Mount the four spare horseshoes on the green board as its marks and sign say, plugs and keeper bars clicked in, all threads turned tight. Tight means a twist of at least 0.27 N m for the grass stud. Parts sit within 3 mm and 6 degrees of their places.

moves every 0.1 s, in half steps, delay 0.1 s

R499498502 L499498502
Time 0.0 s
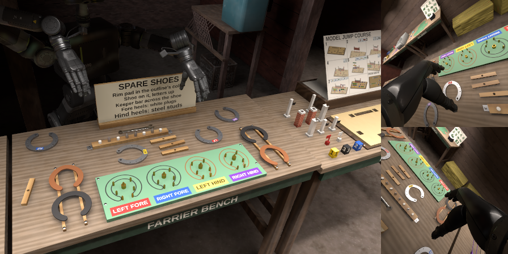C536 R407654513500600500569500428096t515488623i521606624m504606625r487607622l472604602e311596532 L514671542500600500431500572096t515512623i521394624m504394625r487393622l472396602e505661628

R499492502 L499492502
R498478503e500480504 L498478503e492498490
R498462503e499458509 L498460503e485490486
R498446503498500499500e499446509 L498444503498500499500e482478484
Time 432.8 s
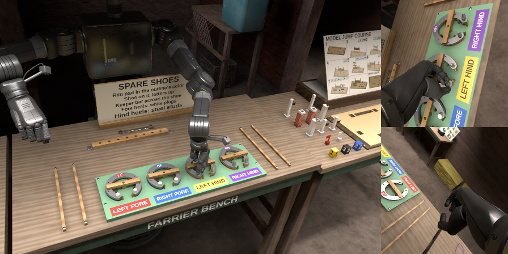C536 R401657433501600500570500429010t517529606i517565608m507543574r490540566l478539559e328631500 L526718474488593465470463412009t515466625i523441626m507443626r490459566l479461559e523662546

L501498502500518500500t501489497i500502498m499503498r500500499l500500499
L502498500500532500500t502483495i499503498m499505498r500500497l500500497
L506498499500564500500t501485496i499505498l501500497
L508498500498598500500t500489497m500503499r500500497
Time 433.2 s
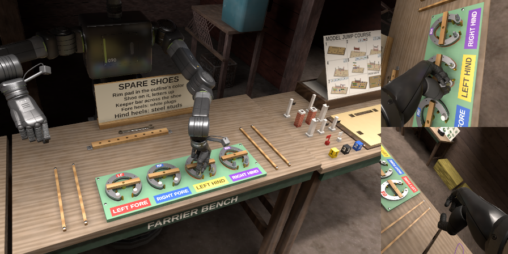C536 R401657433501600500570500428010t517529606i517565608m507543574r490540566l478539559e328631500 L526718474483593467459463417006t515464624i524441625m506444625r490459564l478461558e524662547

L509498498498618500500m500504498r500500497l501499498e538490523
L507500497500622500500l501499498
L505498495500622500500r500499497l500500498
L501498494500622502500t499489496l500500498
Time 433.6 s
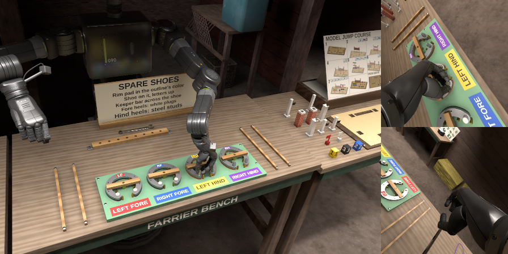C536 R401657433501600500570500429010t517529606i517565608m507543574r490540566l478539559e328631500 L526718474465593487413463467006t516464625i524441625m506445625r490459561l479460555e530661551

L499498494498622501500t499490496m500503498r500499497l500500498
L497498493498624501500l500499498e523486516
L495498495498624500500t499490497r500499498l500499498
L495498497500624500500
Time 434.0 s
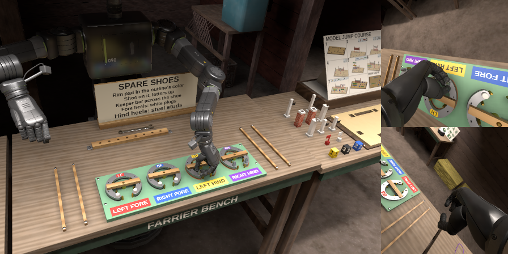C536 R401657433501600500570500429010t517529606i517565608m507543574r490540566l478539559e328631500 L526718474466592517418462543006t516464624i524441625m506444625r490458558l478460553e536659555

L494498499500624500500t499488497i499506498m500504499r500499499l500499499
L494498499500622502500t499489497
L494500501498622501500t499488496i498507498
L491500502498622501500t499486495i498508497m500505497e489492485
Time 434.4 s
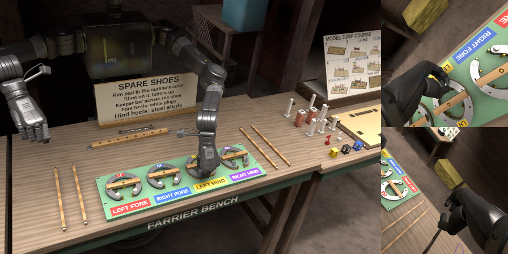C536 R401657433501600500570500429010t517529606i517565608m507543574r490540566l478539559e328631500 L526718473491592537478462590006t516463625i524441625m506444625r490457556l478458551e537658555

L490500506498624500500
L492498506500624500500m500505498
L494498509500624500500t499488496i499507498m500504499
L496498509500622500500t498490497i499506498m501503499
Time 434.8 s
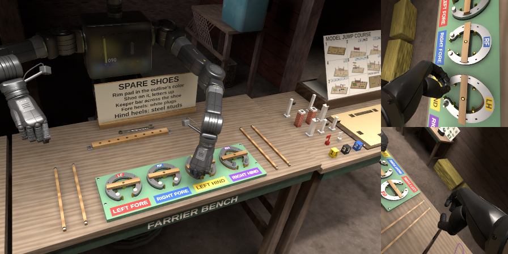C536 R401657433501600500570500428010t517529606i517565608m507543574r490540566l478539559e328631500 L526718473521593531553462576006t516463625i524441625m506445625r490457556l478458551e534656552

L497500512500622500500
L499500512500624500500
L501498513500624500500m500502499
L503498513500624500500t500489496i499507498
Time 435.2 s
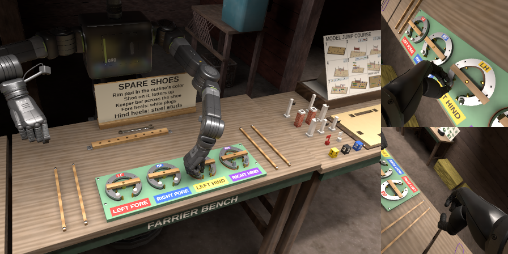C536 R401657433501600500570500428010t517529606i517565608m507543574r490540566l478539559e328631500 L525718473537593504592463511006t514463625i524441625m506445625r490457556l478458551e528655546

L505498514500622500500m500503499e478484479
L507498512500622500500e485484484
L510498511500624500500t501487495i498508497e492486490
L512498511500616498500t501486495i498509497m500504498
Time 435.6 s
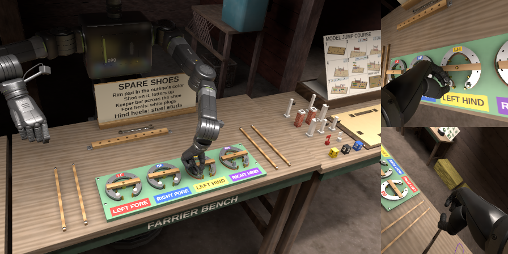C536 R401657433501600500570500428010t517529606i517565608m507543574r490540566l478539559e328631500 L525718474527593475569463438005t514463624i524441625m506445625r490457556l478458551e524653543

L508498508500576498500
L507498506500532498500
hold
hold
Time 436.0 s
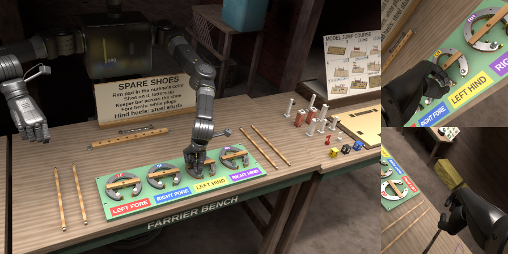C536 R401657433501600500570500428010t517529606i517565608m507543574r490540566l478539559e328631500 L525718474510593464526463411005t514464624i524442625m506445625r490457556l478458551e524652543

L503498505500496500500t501489497i499506498m500502499
L503496505500494500500t500496499i500502500m500501500
L503492505498486500500t500501500i500499500m500499500
L501490502498472500500i500498500m500498500
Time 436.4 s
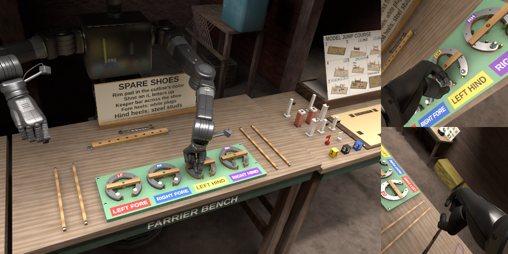C536 R401657433501600500570500429010t517529606i517565608m507543574r490540566l478539559e328631500 L525718474510593465527463411006t513465625i524442625m506445625r490457556l478458551e524652543

L498492500498436500500t501501500i500498500m500498500
L495494497500400500500t501502500i500497500m500498500
L493496494500380500500t501504500i500496500m500494500r500501501l500501501
L495498495500376500500i500497500r500502504l500500503e509504506
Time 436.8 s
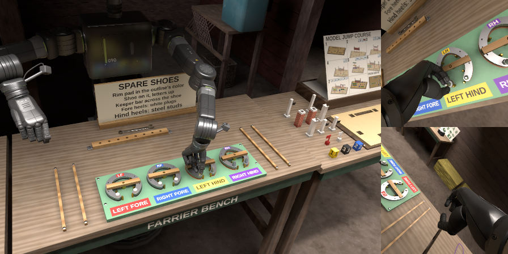C536 R401657433501600500570500429010t517529606i517565608m507543574r490540566l478539559e328631500 L526717474524593471560463429010t514466625i524439625m506443625r490457556l478458551e524652543

L499500496500378500500i500499500l501502505
L501498496500376500500t501501500r500501507l501501503
L501498494500376500500l501502503
L503498495498376500500r500500504l501501503
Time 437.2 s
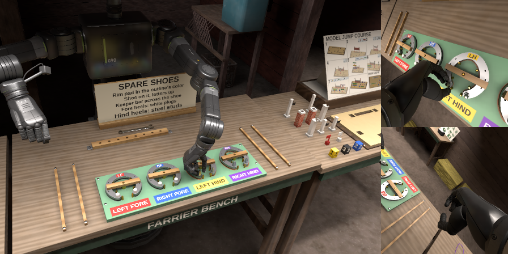C536 R401657433501600500570500429010t517529606i517565608m507543574r490540566l478539559e328631500 L525717473537593500593463498018t514470625i524437625m506437625r490460561l478460555e527654545

L505498495498376500500r500500502e534506531
L507498497500376500500l500500502
L507496497500376500500r500500501
L506498499500376500500l500500501
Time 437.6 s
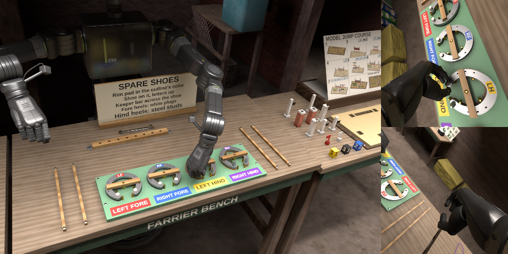C536 R401657433501600500570500429010t517529606i517565608m507543574r490540566l478539559e328630500 L526717473525593528562462569018t515470625i524437625m506437625r490460565l479461558e533655551

L508498502498376500500
L509498504500376500500e515500516
L509498506500376500500e508500508
L509496506500374500500e500502502
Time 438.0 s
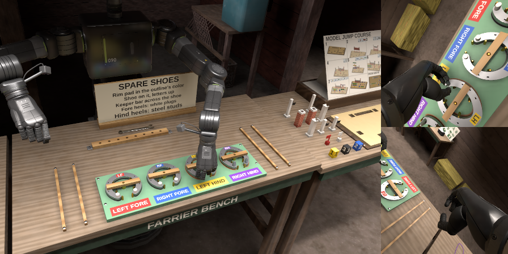C536 R401657433501600500570500429010t517529606i517565608m507543574r490540566l478539559e328631500 L526717473496593538490462592018t515470625i524437625m506437625r490460566l479461559e537657555

L506498508500374500500e493506496
L504498507500374500500e487506493
L504500509500376500500
L502498511500376500500
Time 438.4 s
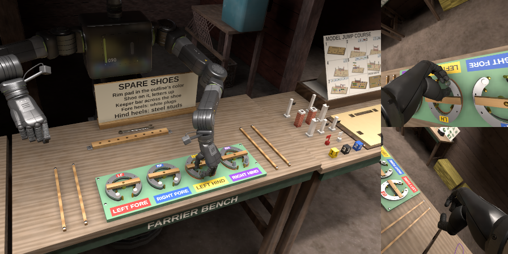C536 R401657433501600500570500429010t517529606i517565608m507543574r490540566l478539559e328631500 L527717474469593521423462551018t515470625i524437625m506437625r490460566l479461559e537658555

L500498510500376500500
L500498510500376500500e469506474
L498498510500378500500
L496498509500376500500
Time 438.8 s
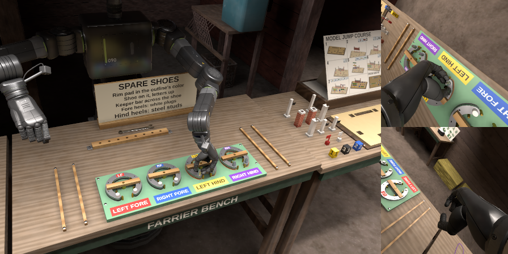C536 R401657433501600500570500428010t517529606i517565608m507543574r490540566l478539559e328631500 L526717474463593490411462475018t515470625i524437625m506437625r490460566l479461559e532660552

L494504509502376500500
L494506507502384500500
L497506505500424500500
L499500504500468500500
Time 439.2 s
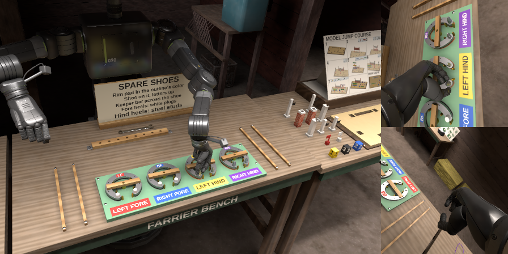C536 R401657433501600500570500429010t517529606i517565608m507543574r490540566l478539559e328631500 L526718474483593467459462417018t515470625i524437625m506437625r490460566l479461559e524662547

hold
hold
Lm500498501
L501498502t500494500i500504501m500504501
Li500504500m500504500
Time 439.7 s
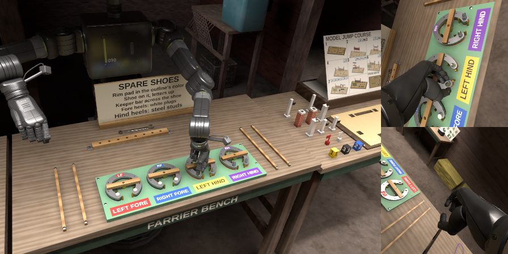C536 R401657433501600500570500429010t517529606i517565608m507543574r490540566l478539559e328631500 L526718474487593465471463412017t515470625i524437625m506438625r490460566l479461559e523662546

L503500503499502498500t500494500i500506500m500505500
L503500503499504498500t500499500i500506500m500506500
L503500503500506500500i500504500
L501498502500508500500t501495498i499502499m500501499
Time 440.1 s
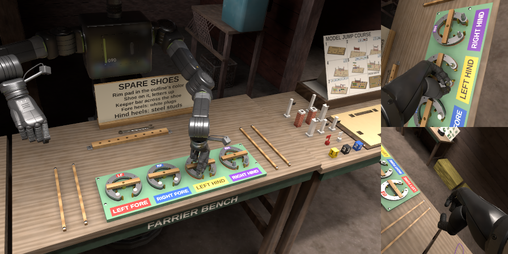C536 R401657433501600500570500429010t517529606i517565608m507543574r490540566l478539559e328631500 L526718474488593465469463413008t515466625i524442626m506443626r490460566l479461559e523663546

L502498500500514500500t501487496i499503498m500502498r500500498l500500499
L502498500500522500500t502483495i498505498m500504497r500500497l501500497e508492502
L504498501500546500500t501483495i498507498m499506497r500500497
L506498499498582500500i498508497r500500497l501499497
